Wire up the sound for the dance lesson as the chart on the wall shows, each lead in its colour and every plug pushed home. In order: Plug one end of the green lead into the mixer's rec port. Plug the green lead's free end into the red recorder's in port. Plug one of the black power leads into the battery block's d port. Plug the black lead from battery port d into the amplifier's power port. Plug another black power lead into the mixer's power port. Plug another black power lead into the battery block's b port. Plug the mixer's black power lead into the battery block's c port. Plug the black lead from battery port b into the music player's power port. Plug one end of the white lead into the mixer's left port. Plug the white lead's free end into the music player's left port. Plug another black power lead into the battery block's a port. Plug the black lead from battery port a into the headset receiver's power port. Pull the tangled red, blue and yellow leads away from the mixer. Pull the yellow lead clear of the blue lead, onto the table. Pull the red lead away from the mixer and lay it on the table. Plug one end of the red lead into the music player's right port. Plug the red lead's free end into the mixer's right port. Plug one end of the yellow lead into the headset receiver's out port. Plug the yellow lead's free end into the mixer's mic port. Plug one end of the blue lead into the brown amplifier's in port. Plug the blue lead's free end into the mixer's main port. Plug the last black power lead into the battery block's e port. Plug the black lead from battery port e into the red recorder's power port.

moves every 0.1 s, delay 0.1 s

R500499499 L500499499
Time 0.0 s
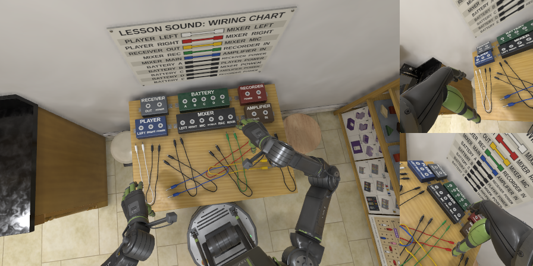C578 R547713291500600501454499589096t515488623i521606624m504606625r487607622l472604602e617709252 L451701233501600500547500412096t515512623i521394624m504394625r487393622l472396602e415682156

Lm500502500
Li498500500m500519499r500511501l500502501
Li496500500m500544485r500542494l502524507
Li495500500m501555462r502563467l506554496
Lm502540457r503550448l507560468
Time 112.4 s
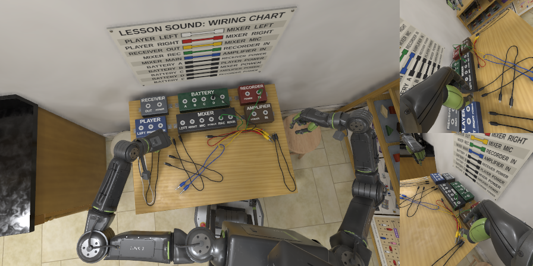C578 R599718301469591472433500574006t515532624i515562626m506543574r490540566l478539560e659713239 L458726285497600508412501453005t515468624i516439626m506456575r490460566l479461559e421680200

R501501499 L471484492495495498500
L483490495497497499500
R501500498 L493495497
L499498499499500501500
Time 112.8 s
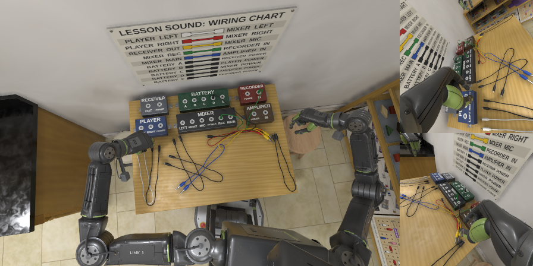C578 R599719301469591472433500574006t515532624i515562626m506543574r490540566l478539560e659714239 L445720282501600501415501447005t515468624i516439626m506456575r490460566l479461559e421680197

L501499499
hold
B497496500
B489487500
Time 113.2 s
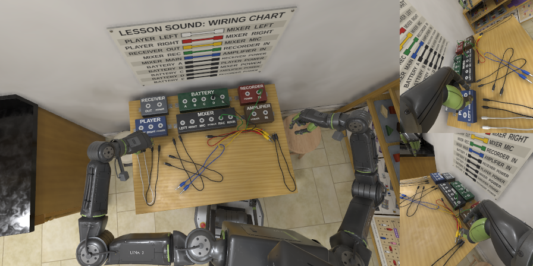C578 R599719301469591472433500574006t515532624i515562626m506543574r490540566l478539560e659714239 L445719282500600500415500447005t515468624i516439626m506456575r490460566l479461559e421680198

B479476500
B470466500
B465460501
B464458501
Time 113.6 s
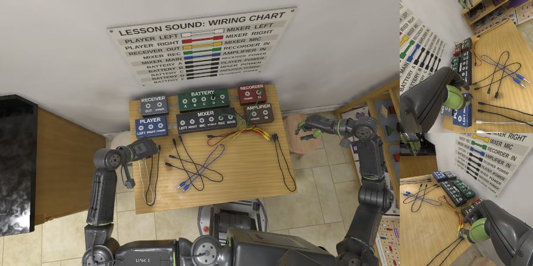C578 R607719292469591471433500574006t515532624i515562626m506543574r490540566l478539560e668714229 L452720273500600500415500447005t515468624i516439626m506456575r490460566l479461559e429680187

B467461500
B473468500
B482479500
B492491500
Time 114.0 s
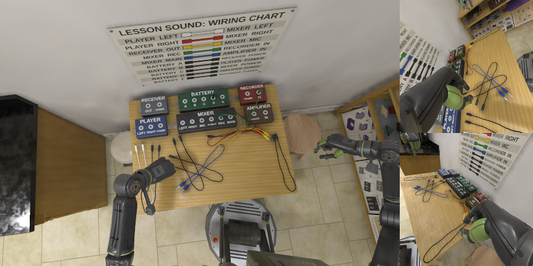C578 R623719274468591472433499574006t515532624i515562626m506543574r490540566l478539560e682714214 L469719255500600500415500447005t515468624i516439626m506456575r490460566l479461559e444680172

hold
hold
hold
hold
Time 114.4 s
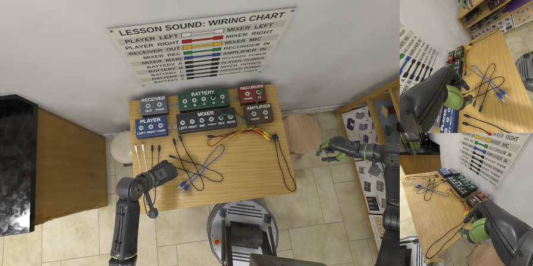C578 R623719273469591472433500574006t515532624i515562626m506543574r490540566l478539560e684714211 L469720254500600500415500447005t515468624i516439626m506456575r490460566l479461559e446680170

hold
hold
R501499499
hold
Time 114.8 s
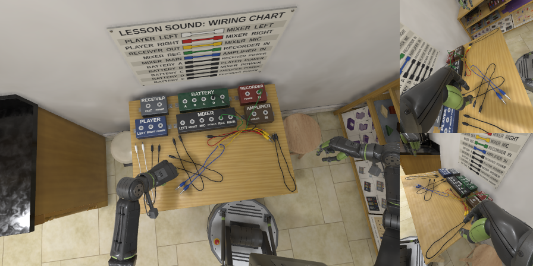C578 R624719273469591472433500574006t515532624i515562626m506543574r490540566l478539560e684714211 L470719253500600500415500447005t515468624i516439626m506456575r490460566l479461559e446680169

hold
L507501506502498501500
L515503514504495502500
L521505523506492504500
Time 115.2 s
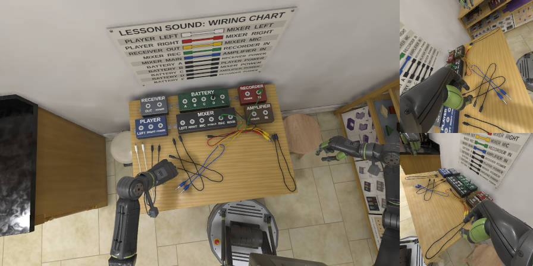C578 R624719273469591472433500574006t515532624i515562626m506543574r490540566l478539560e684714211 L470720255500600501416500446005t515468624i516439626m506456575r490460566l479461559e446680170

L525508530508490506500
L529511536509487507500
L531513540510485508500
L532514540511485509500
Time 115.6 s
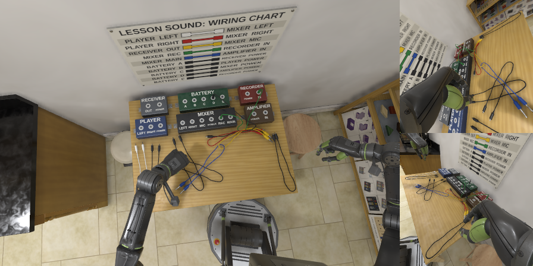C578 R624719273469591472433500574006t515532624i515562626m506543574r490540566l478539560e684714211 L480724268491599510425500433005t515468624i516439626m506456575r490460566l479461559e446681177

L532514539511484510500
L531516538510483511500
L530518537510483512500
L529519534510482514500
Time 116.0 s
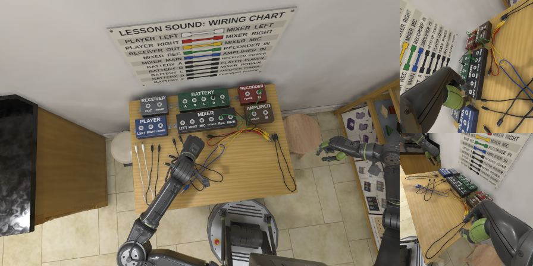C578 R624719273469591472433500574006t515532624i515562626m506543574r490540566l478539560e684714211 L492731286473595519443500418005t515468624i516439626m506456575r490460566l479461559e449687195

L528520530509481515500e532522555
L529523526509480515500e540523555
L529524523508480516500e548526553
L530528517506480517500e554525549
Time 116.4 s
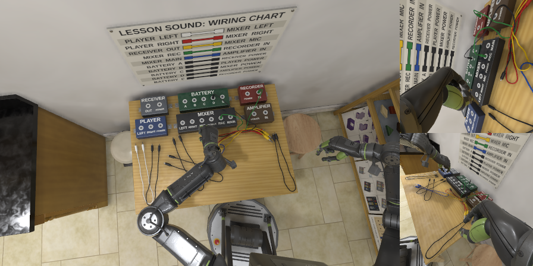C578 R624719273469591472433500574006t515532624i515562626m506543574r490540566l478539560e684714211 L503740300449584518468501405005t515468624i516439626m506456575r490460566l479461559e462697218

L530529512504481517500e559524543
L526527507503484515500
L522527502502487512500
L515523500501491509500
